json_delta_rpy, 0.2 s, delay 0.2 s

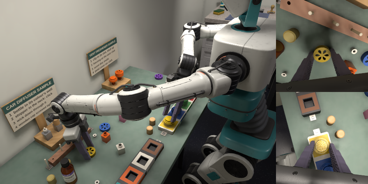R 255 213 865, 10 31 -95, 95 -32 0, 44. L 447 540 816, -15 -11 -98, 57 -82 0, 50. Base. Camera -109 881 1538, 51 -64 -58, -80 -60 -5

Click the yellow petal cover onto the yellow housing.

{"right": {"position": {"x": 1.3, "y": -0.7, "z": 10.0}, "rotation": {"roll": 0.0, "pitch": 0.0, "yaw": -0.5}}, "left": {"position": {"x": -1.4, "y": -2.6, "z": 18.7}, "grip": 0.31}}
